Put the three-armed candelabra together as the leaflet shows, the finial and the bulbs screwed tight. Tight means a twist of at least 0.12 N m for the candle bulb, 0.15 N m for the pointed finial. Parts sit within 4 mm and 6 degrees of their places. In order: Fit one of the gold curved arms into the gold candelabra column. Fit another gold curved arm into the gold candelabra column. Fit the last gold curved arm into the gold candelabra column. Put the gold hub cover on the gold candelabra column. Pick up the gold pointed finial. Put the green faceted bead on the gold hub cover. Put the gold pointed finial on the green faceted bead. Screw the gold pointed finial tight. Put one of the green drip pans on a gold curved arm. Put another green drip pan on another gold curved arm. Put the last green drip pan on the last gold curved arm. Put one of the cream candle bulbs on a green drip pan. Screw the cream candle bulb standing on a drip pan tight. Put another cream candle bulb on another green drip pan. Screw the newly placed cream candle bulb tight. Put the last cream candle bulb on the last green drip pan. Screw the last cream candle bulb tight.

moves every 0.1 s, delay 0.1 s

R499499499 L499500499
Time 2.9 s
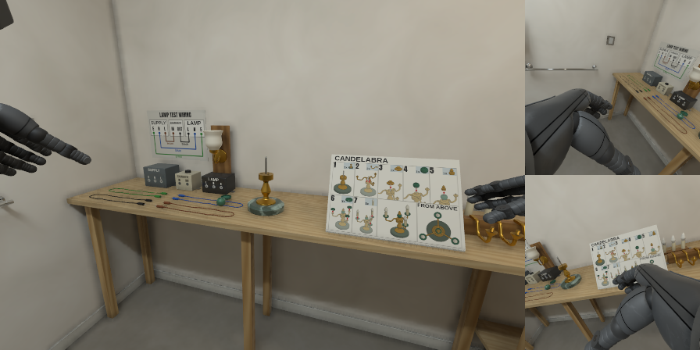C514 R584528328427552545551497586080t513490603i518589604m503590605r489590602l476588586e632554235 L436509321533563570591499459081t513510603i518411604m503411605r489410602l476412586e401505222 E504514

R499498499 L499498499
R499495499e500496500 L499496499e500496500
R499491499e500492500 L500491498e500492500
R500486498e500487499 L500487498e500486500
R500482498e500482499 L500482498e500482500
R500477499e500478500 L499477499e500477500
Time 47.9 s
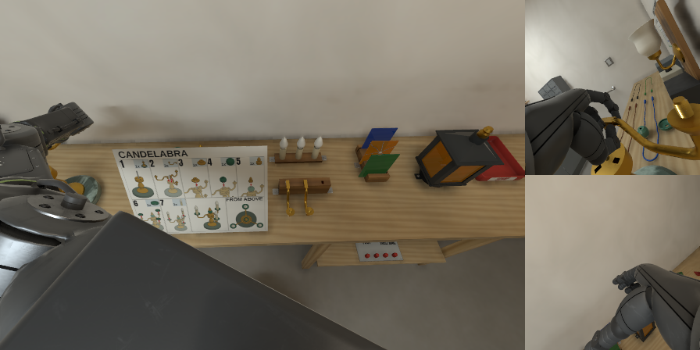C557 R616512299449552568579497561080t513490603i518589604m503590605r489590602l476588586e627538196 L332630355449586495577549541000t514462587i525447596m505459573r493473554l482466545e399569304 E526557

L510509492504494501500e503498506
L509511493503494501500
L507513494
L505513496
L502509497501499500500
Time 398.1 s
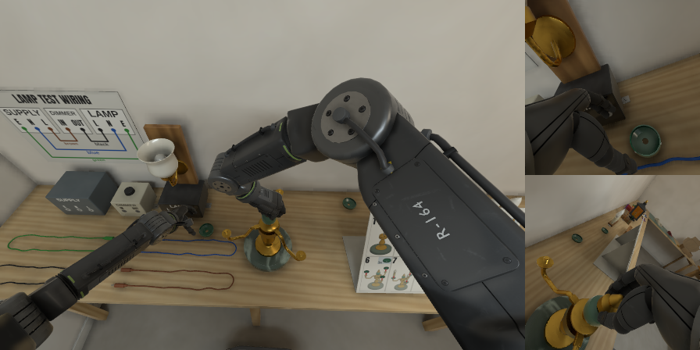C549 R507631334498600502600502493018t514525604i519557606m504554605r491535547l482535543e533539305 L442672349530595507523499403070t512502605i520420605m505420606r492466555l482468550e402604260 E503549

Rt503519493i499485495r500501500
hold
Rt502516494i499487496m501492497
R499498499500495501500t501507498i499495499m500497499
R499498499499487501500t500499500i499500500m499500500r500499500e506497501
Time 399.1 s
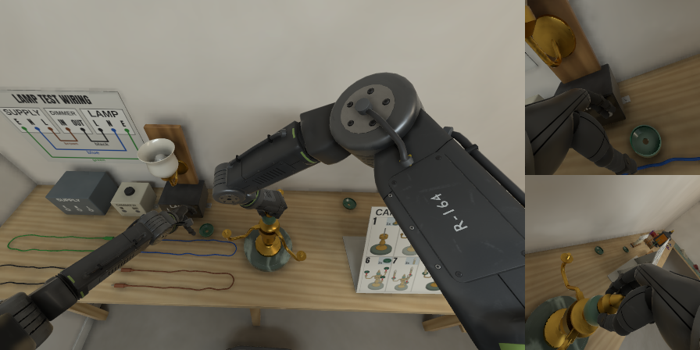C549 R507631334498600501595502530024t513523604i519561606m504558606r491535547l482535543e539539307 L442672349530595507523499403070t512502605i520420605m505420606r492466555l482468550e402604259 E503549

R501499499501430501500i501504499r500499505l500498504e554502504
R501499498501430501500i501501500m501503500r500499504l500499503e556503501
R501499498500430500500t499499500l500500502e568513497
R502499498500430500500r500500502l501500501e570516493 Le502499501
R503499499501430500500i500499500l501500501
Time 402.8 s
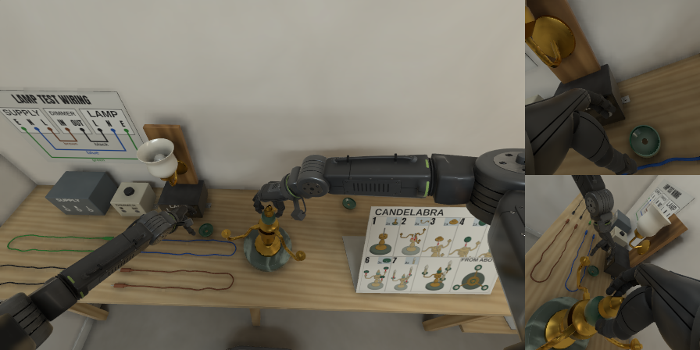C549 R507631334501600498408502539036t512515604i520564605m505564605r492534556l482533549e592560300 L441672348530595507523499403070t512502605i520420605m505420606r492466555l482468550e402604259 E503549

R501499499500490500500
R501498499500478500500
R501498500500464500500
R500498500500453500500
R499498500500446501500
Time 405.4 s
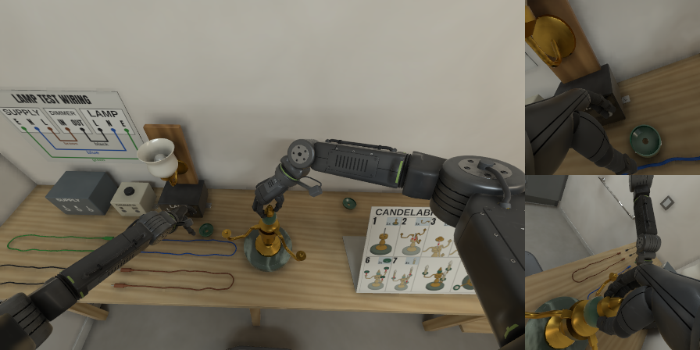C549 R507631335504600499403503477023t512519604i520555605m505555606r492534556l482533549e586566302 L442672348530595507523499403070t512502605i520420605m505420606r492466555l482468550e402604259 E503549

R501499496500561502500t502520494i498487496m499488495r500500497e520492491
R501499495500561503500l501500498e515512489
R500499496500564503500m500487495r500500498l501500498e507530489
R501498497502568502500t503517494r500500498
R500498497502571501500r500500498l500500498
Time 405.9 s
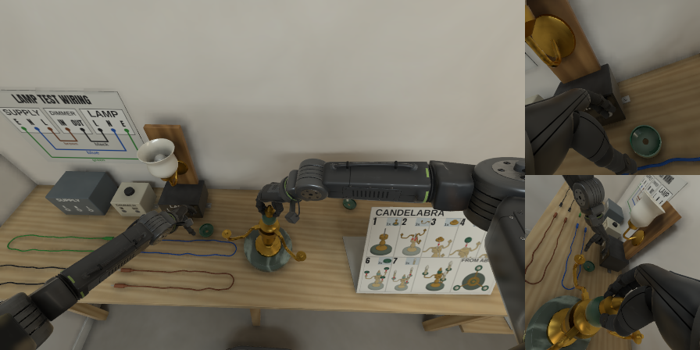C549 R507631333502600496419504558019t511524604i520554605m504557605r492533552l483533547e594565298 L442672348530595506523499403070t512502605i520420605m505420606r492466555l482468550e402604259 E503549

R500498497502572501500e468522509
R498498496501572501500t504516495r500500498l500500498e450482527
R497499495501571500500e426432541
R499498496501571499500e409410539
R502498498502572497500m500483494r500501498l500501499e401413524
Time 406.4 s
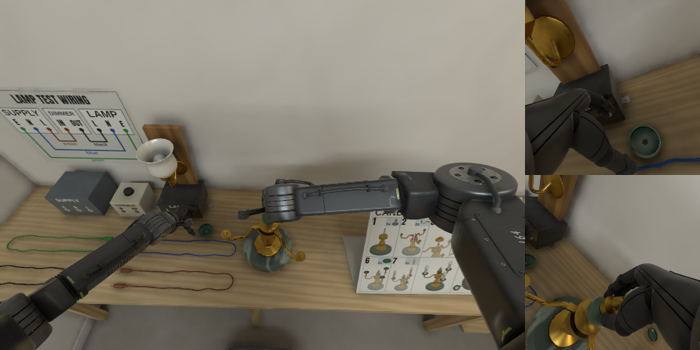C549 R505631333496600496503504600018t511526603i520555605m505559606r492533550l482533544e580566303 L441672348530595506523499403070t512502605i520420605m505420606r492466555l482468550e401604258 E503549

R503498498501573497500e406437508
R502497498501573497500t504513496i498486496m499481493e417457497
R501497497501573498500e428475491
R501498497500572499500e436488489
R499498497500569499500t498515495m500486494r500501499l500501500e446495487
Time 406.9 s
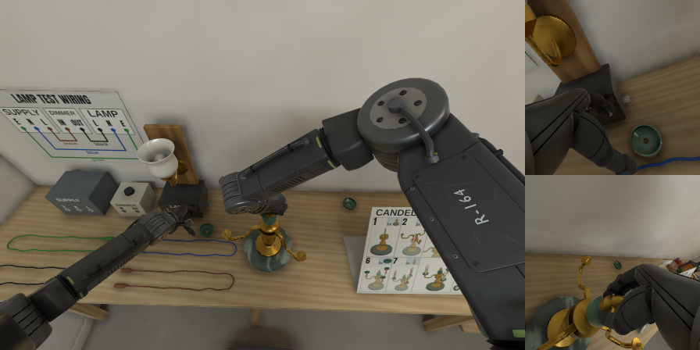C549 R507631334496600500580503560018t515526603i521555606m505558606r492534548l482534543e546540308 L442672348530595506523499403070t512502605i520420605m505420606r492466555l482468550e402604258 E503549

R498498497500562500500e457499488
R497497497500549500500t496518494i497489496m500489496e467504491
R497498497500531500500
R497498497t496517494m500488495r499501500
hold
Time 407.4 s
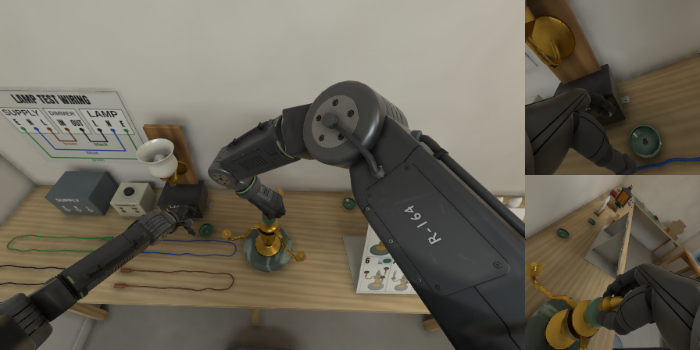C549 R507631334499600503597502476018t516524604i521554606m505556606r492535547l482535543e530539304 L442672348530595506523499403070t512502605i520420605m505420606r492466555l482468550e402604259 E503549

hold
hold
R498498496500493500500t497513496i498490497m499489496
R498498496500484500500t499505499i499496499m500496499e503498501
R499498496500466500500t500499500i500501500m500501500e515495504
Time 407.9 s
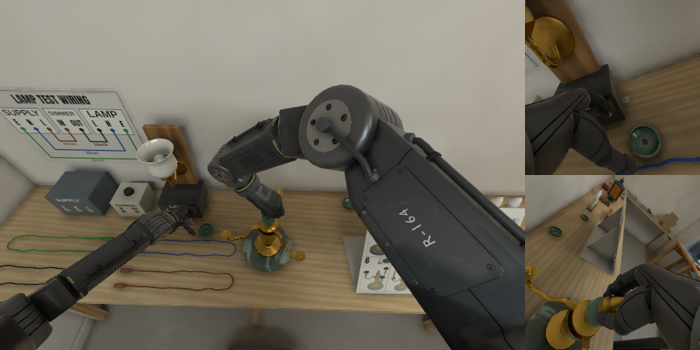C549 R507631334499600503596502472018t515524604i521554606m506556606r491536547l482535543e529539303 L441672348530595506523499403070t512502605i520420605m505420606r492466555l482468550e402604259 E503549

R499499495499450500500e529500509
R500499496499438501500t499498500i500501500m500501500e542503512
R500499497500432501500t499498500i499501500m500502500e549507512
R500499498501430501500t499495500i499504499m500505499r500500501l500500501e553509510
R499499499501430501500t499493500i499506499m500506499l500500502e551504506
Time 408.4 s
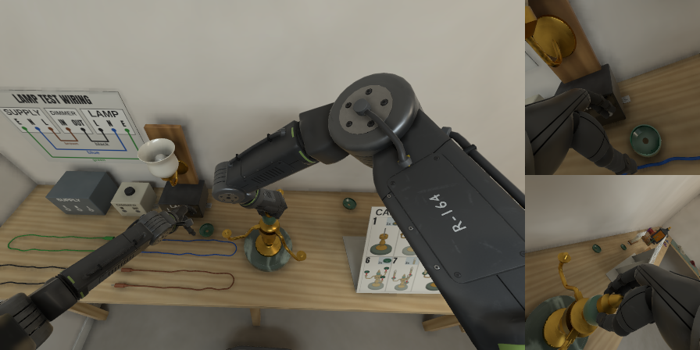C549 R507631334498600500593502536024t515522604i521559606m506558606r491536547l482535543e541539307 L442672348530595507523499403070t512502605i520420605m505420606r492466555l482468550e402604259 E503549

R499499498501431501500t498495500r500498505l500498504e549499503
R500498498500431501500i499503500m500502500r500499504l500499503e556501500
R501498497500430501500t499499500i499500500r500499502e568513496
R502499497500430500500i500499500r500500502l500500501e571517492 Le501500501
R503499499501430501500l500500501e567515488
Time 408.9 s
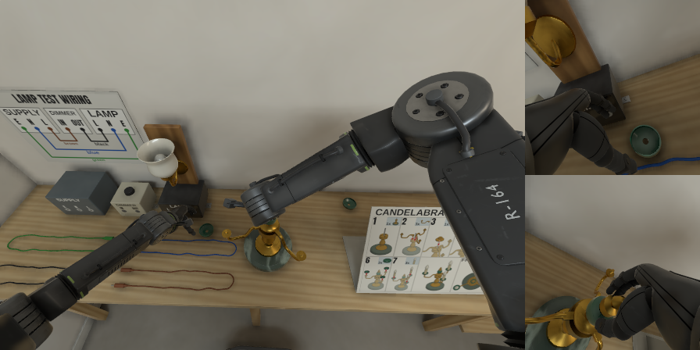C549 R507631334498600497523503597036t513516604i520565605m506564605r491534552l481534547e563540309 L442672348530595507523499403070t512502605i520420605m505420606r492466555l482468550e402604259 E503549

R504499499501430501500e554507487
R503500499501430501500r500500502l501500501e540502488
R503500499501431501500l501500501e518488493
R501501498500435502500r500500502
R500497502501452503500l500500501
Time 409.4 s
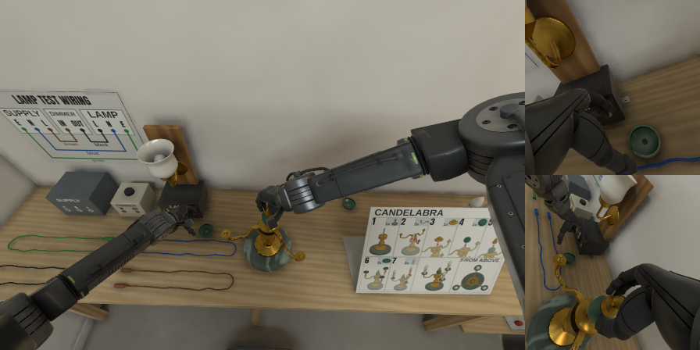C549 R507632333502600496432504573036t513516604i520564605m506564605r491534554l482534548e582543305 L441672348530595507523499403070t512502605i520420605m505420606r492466555l482468550e402604259 E503549

R501495506502473503500
hold
hold
R502499499501499500500l501499500
hold
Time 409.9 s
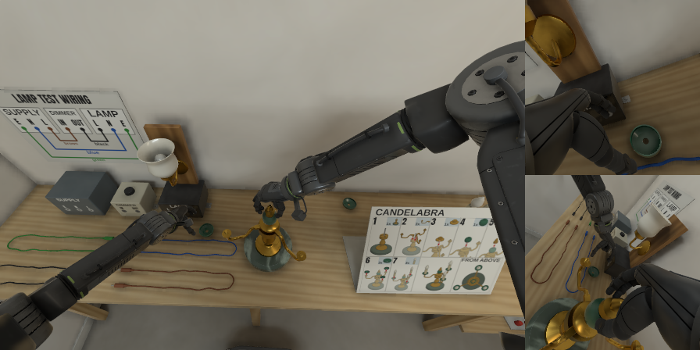C549 R507631334500600497408501539036t513516604i520564605m506564606r491534555l482534549e572530306 L442672348530595507523499403070t512502605i520420605m505420606r492466555l482468550e402604259 E503549

hold
Rl500500501
hold
hold
Re508508500
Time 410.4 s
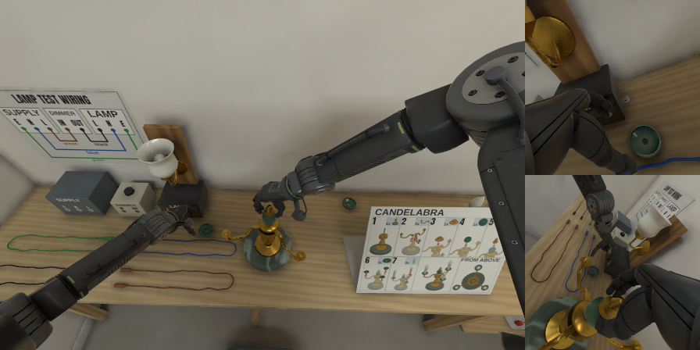C549 R507631334501600498408501538036t513516604i520564605m506564606r491534555l482533550e571530306 L441672348530595507523499403070t512502605i520420605m505420606r492466555l482468550e402604259 E503549

R501500498
Re529530498
R500500497e538541495
Re544552491
Re539557488 Le501502501
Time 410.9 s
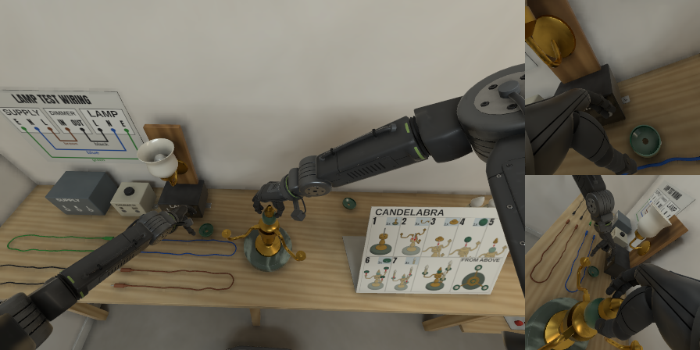C549 R507631334501600498408501539036t513516604i520564605m506564606r491534555l482533550e579537305 L442672348530595507523499403070t512502605i520420605m505420606r492466555l482468550e402604259 E503549

Re534559485
Re527554484
R503500500
hold
hold
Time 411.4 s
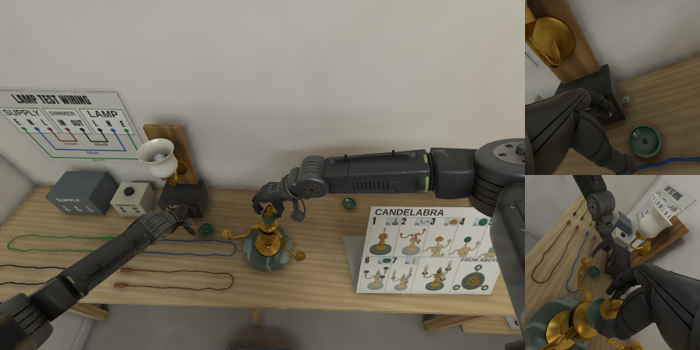C549 R507631334501600498408502538036t513516604i520564605m506564606r491534555l482533550e591558300 L441672348530595507523499403070t512502605i520420605m505420606r492466555l482468550e402604259 E503549

hold
hold
R501499499500488500500e498501501
R501499500500475499500
R501499500500458499500
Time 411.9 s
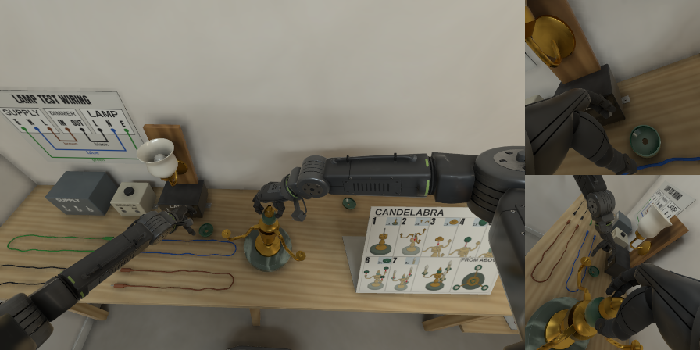C549 R507631334501600498408502538036t513516604i520564605m506564606r491534555l482533550e592559300 L441672348530595507523499403070t512502605i520420605m505420606r492466555l482468550e402604259 E503549

R500498500500447500500
R499498499500444501500
R498498499500448502500
R499498498500464502500
hold
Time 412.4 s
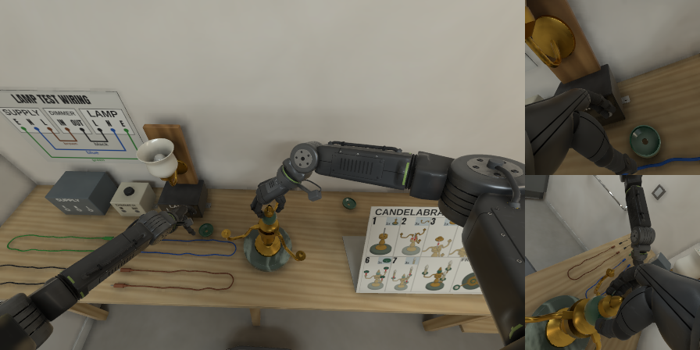C549 R507631335504600499402503479036t513516604i520564605m506564606r491534555l482533550e585566302 L441672348530595507523499403070t512502605i520420605m505420606r492466555l482468550e402604259 E503549

hold
R501499499500498500500
hold
hold
hold
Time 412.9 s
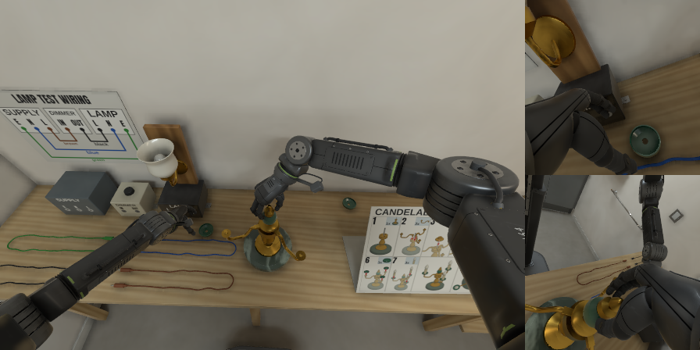C549 R507631335502600500410502456036t513516604i520564605m506564606r491534555l482533550e582567303 L441672348530595507523499403070t512502605i520420605m505420606r492466555l482468550e402604259 E503549

Rt500504501i500495500m500494500
R500500498
Ri500495500m500494500
R501500498500501500500t499505500i500495500m500494500
Rt499506500i500495500m500494500
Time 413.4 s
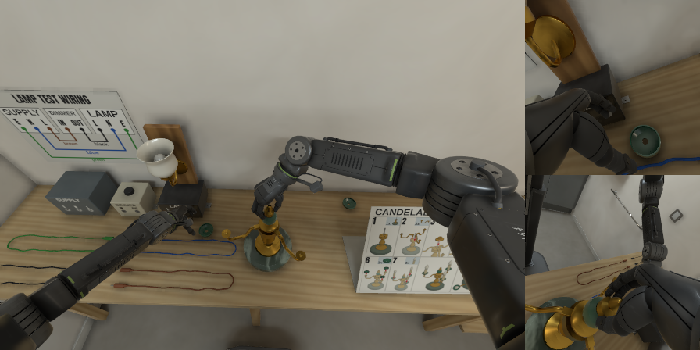C549 R507631334502600500410502456026t513519605i520559605m506558606r491534555l482533550e582567303 L441672348530595507523499403070t512502605i520420605m505420606r492466555l482468550e402604259 E503549

R501499499500503500500t500503500i500494500m500494500
R501499499500514500500t500500499i500494500m500499499e508496498
R501500499500528500500t501508498i499497499m499496498l500500499
R502500499501543500500t501517495i499495498m499492496r500500498l500500498
R503500499501554500500t503525492i498491496m499488495l501500498e525475494
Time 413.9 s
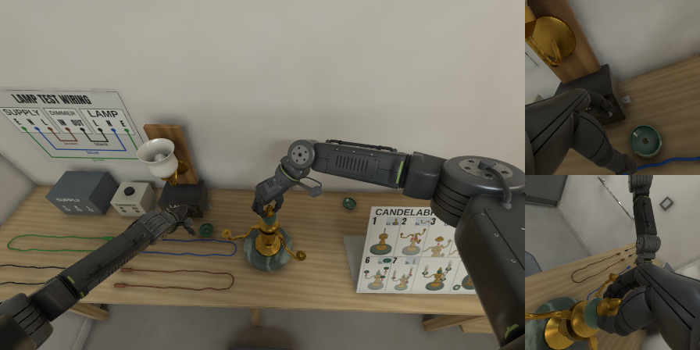C549 R507631334503600499404503474021t512520605i520554606m505555606r491534555l482533550e584566302 L442672348530595507523499403070t512502605i520420605m505420606r492466555l482468550e402604259 E503549

R502500497500559501500t502524492i498489496r500500498l501500498e521474495
R501499496500559502500m500487495r500500498l501501498e517496492
R500499495500559502500t502521493i497487496r500500498e514520488
R500499496500563502500r500500498l500500498
R500499497501570502500t505521493i498489497r500500498l500500498
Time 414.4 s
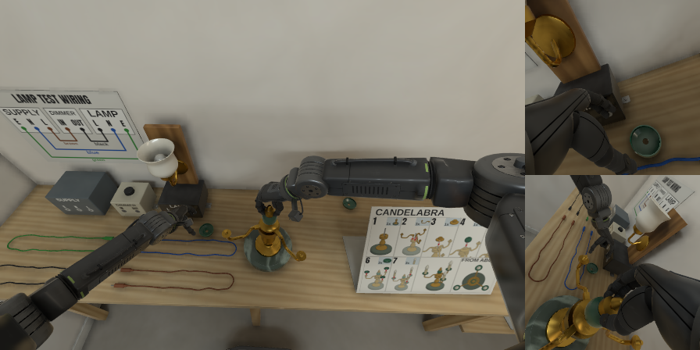C549 R507631334503600497414504551019t510524604i520555605m505556606r492534552l482534547e593562299 L442672348530595506523499403070t512502605i520420605m505420606r492466555l482468550e402604259 E503549

R500499497502574502500e480534500
R500499497503575502500t506521493i498488496r500500498l500500498e465516512
R497499496502572501500e448477529
R497499496501569500500t506520493i497487496m500484494r500501498l500501498e426433540
R498499497501569499500m500485494r500501498e409413537
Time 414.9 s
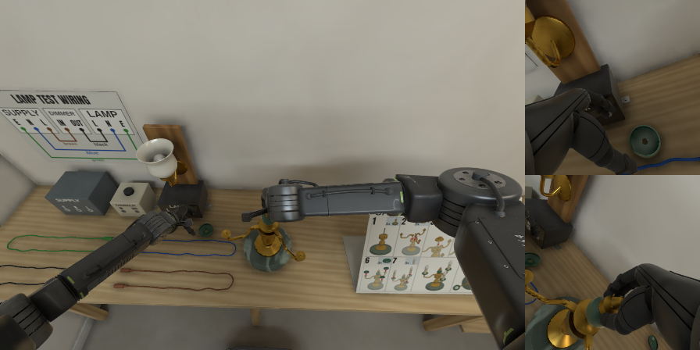C549 R506631334497600497495503600019t510525604i521555605m505558606r492534549l482534544e585571300 L441672348530595506523499403070t512502605i520420605m505420606r492466555l482468550e401604259 E503549

R500499498501572498500e402416522
R501498498501575497500t509518493r500501499e404439507
R500498498501576498500e415458496
R500498498501576499500t506518494i497485495m499483494r500501499e427477491
R499499499501575500500e435489488
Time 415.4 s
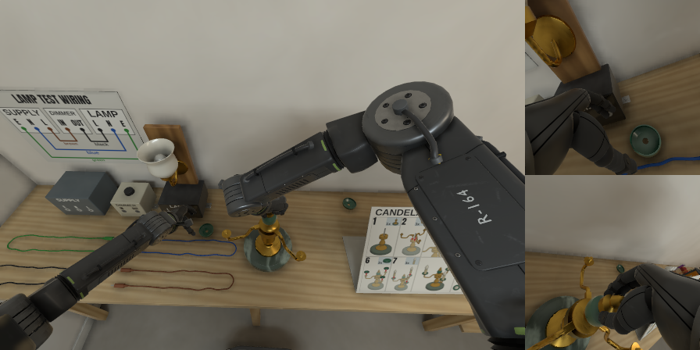C549 R507632334497600501582502558019t514525604i521557606m505557606r492535548l482535543e551543309 L442672348530595507523499403070t512502605i520420605m505420606r492466555l482468550e402604259 E503549

R499498499500570500500e447497488
R497498499500562500500t500520493m500488495e458501488
R497498499500544501500e470502491
R497498499500525501500t498521492
hold
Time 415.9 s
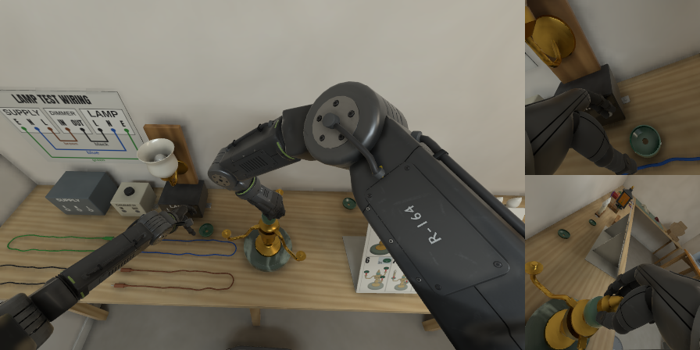C549 R507631334499600503598502481018t516524605i520556605m504554605r492536547l482535543e531539305 L442672348530595507523499403070t512502605i520420605m505420606r492466555l482468550e402604259 E503549

hold
hold
R498499498500500500500
R498499498500498500500t499512496i499491497m501492497
R499499498500492500500t500502500i500498500m500498500e502501501
R499499498500480500500t500499500i500501500m500501500e509499503
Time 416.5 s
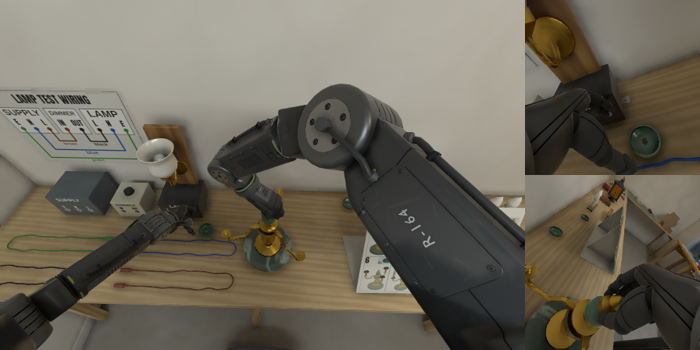C549 R506631334499600503596502472019t514524604i520556606m504555605r492536547l482535543e529539304 L441672348530595507523499403070t512502605i520420605m505420606r492466555l482468550e402604259 E503549

R500499498500461500500t500498500i499501500m500501500e519499507
R500499498499446500500t500498500i499501500m500501500e532501510
R500499498499436500500t500497500i499501500m500502500e541503511
R500499498500432500500t499492500i500506499m500507499r500500501l500500501e550508511
R500499498501431501500t498493500i500506499m501506499r500499503l501498502e553507509
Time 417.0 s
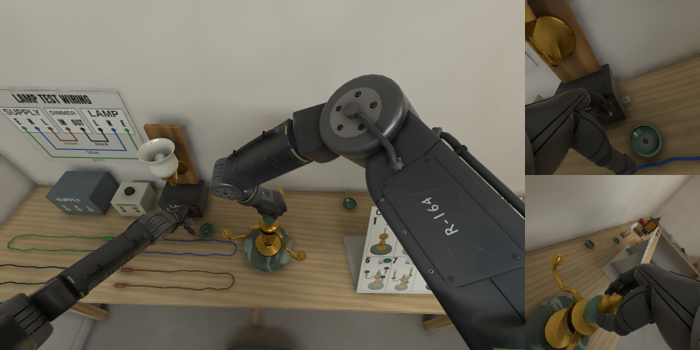C549 R507631334498600501597501524025t515521604i520559606m504558606r492536547l482535543e538539307 L442672348530595506523499403070t512502605i520420605m505420606r492466555l482468550e403604259 E503549

R500499498501431501500t498495500r500497504l500498504e553504506
R500499498501431501500i500501500m501501500r500499505l500499503e553502503
R501499497500430500500i500499500l500500502e564510499
R501499498500430500500r500500503l501500501e569514495
R502500498501430500500l500500501e566514491
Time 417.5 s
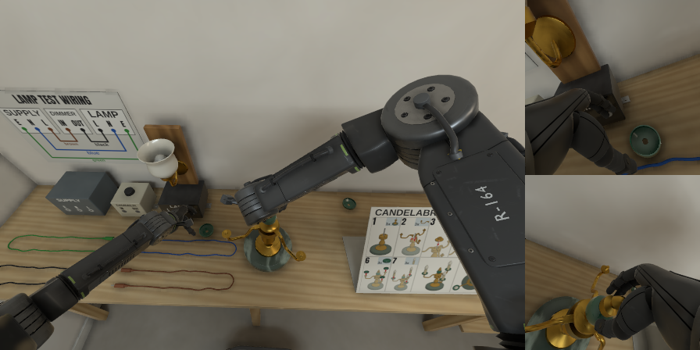C549 R507632334498600499545502590037t513515604i520565605m505564605r492534552l482533547e559541309 L442672348530595507523499403070t512502605i520420605m505420606r492466555l482468550e402604259 E503549

R503499499501431501500r500500502l500500501e558506488
R504500499501431501500l500500501e548503487
R504500499500430500500l500500501e535498489
R503500498500431500500r500500501l500500501e509480495
R501499499500438502500l500500501
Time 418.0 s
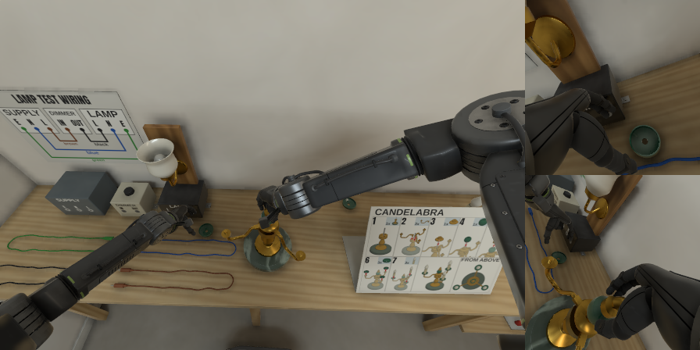C549 R506631334500600497451503587036t513515604i520564605m505564605r492534555l482533548e581543305 L441672348530595507523499403070t512502605i520420605m505420606r492466555l482468550e402604259 E503549

R501497503501457503500l500500501
R501495506m501499500
hold
Rl501500501
hold
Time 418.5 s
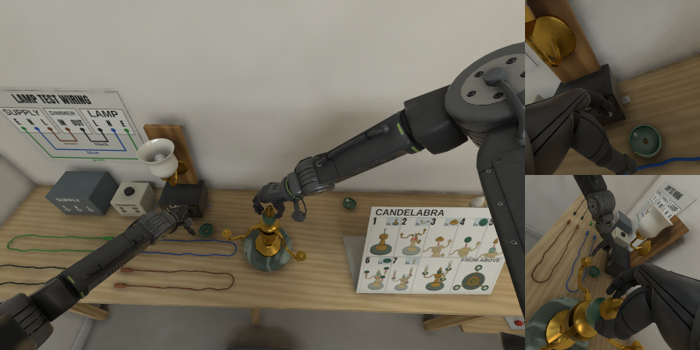C549 R507631334501600498407502538036t513515604i520564605m505564605r492534556l482533549e571530306 L442672348530595507523499403070t512502605i520420605m505420606r492466555l482468550e403604259 E503549

hold
hold
hold
hold
Re509509500
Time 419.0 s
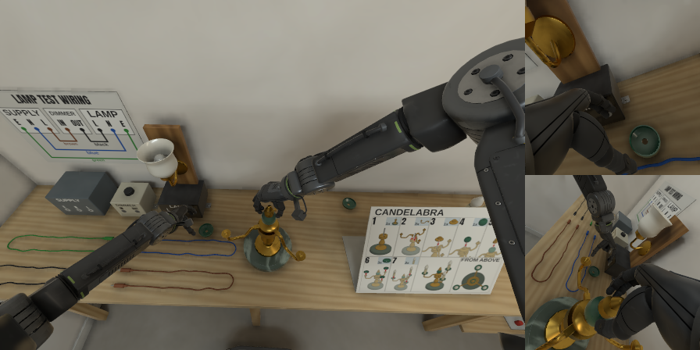C549 R507631334501600498407502538036t513515604i520564605m506564605r492534556l482533550e570529306 L441672348530595507523499403070t512502605i520420605m505420606r492466555l482468550e402604259 E503549

Re523520499
R501500498e537535497
Re543546494
Re543554491
Re539557487
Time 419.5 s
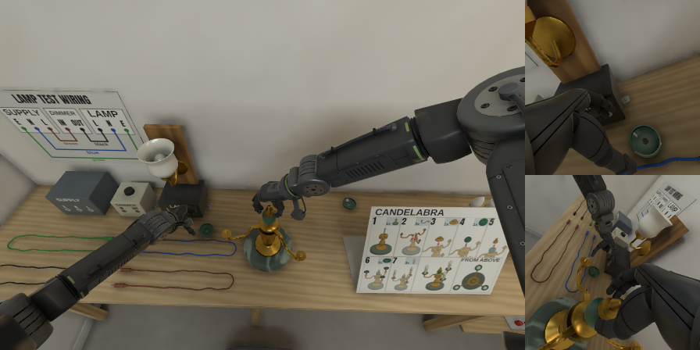C549 R507631334501600498407502538036t513515604i520564605m506564605r492534556l482533550e580538305 L442672348530595507523499403070t512502605i520420605m505420606r492466555l482468550e402604259 E503549

Re532558485
Re523548486
hold
R502499499
hold
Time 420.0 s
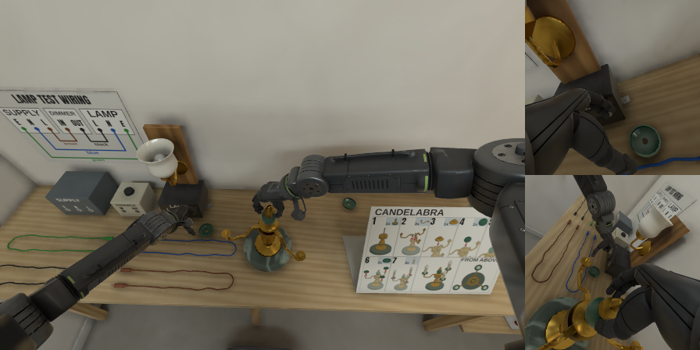C549 R507631334501600498407502538036t513515604i520564605m506564605r492534556l482533550e591558301 L441672348530595507523499403070t512502605i520420605m505420606r492466555l482468550e402604259 E503549

hold
hold
R501500499500488500500
R501501499500475499500
R500500500500459499500
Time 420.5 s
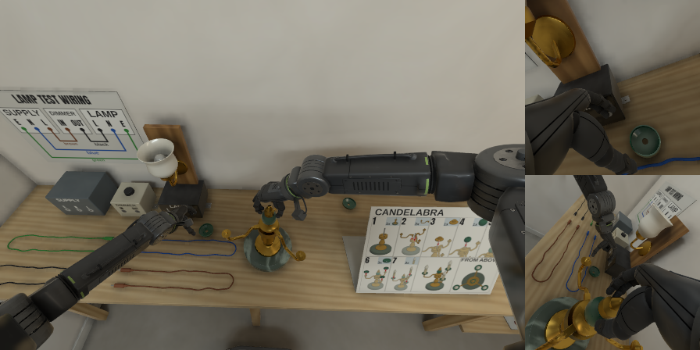C549 R507631334501600498407502536036t513515604i520564605m506564605r492534556l482533550e592559300 L441672348530595507523499403070t512502605i520420605m505420606r492466555l482468550e402604259 E503549

R499499500500448500500
R499498499500444502500
R499498498500449502500
R499498498500464502500
hold
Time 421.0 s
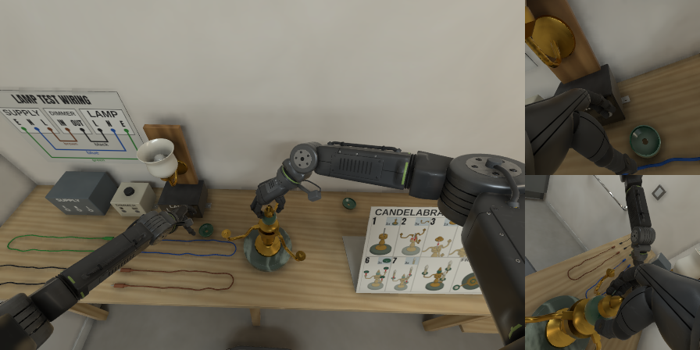C549 R507631335503600499402503479036t513515604i520564605m506564605r492534556l482533550e585566302 L441672348530595507523499403070t512502605i520420605m505420606r492466555l482468550e402604259 E503549

hold
hold
hold
hold
R501500498t500505500i500495500m500495500
hold
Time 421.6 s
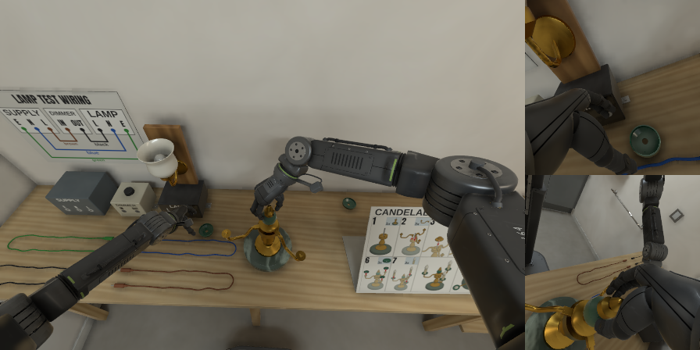C549 R507631335502600500410502456036t513515604i520564605m506564605r492534556l482533550e581567303 L441672348530595507523499403070t512502605i520420605m505420606r492466555l482468550e402604259 E503549

Rt500505500m500495500
R501499498500501500500t500504500i500496500m500495500
Rt500504500i500496500m500495500
R501499499500503500500t500504500i500496500m500495500
R501500499500514500500t500499500i500496500m500499500e508496498
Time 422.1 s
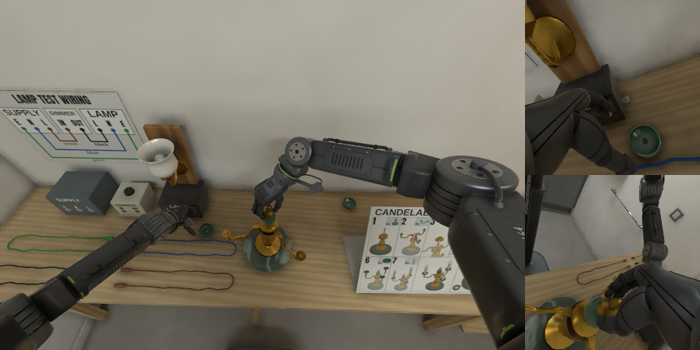C549 R507631334502600500410502457024t513520605i520557605m506557606r492534556l482533550e582567303 L441672348530595507523499403070t512502605i520420605m505420606r492466555l482468550e402604259 E503549

R501500499500527500500i500495500
R502500499500542500500t500506499i499499500m499496499
R502500498501553500500t501516496i499496498m499491497r500500498l500500498e524476494
R502499498501558501500t502523493i498491497m499488495
R500499496500557502500t503522493i498488496m500487495r500500497e518489493
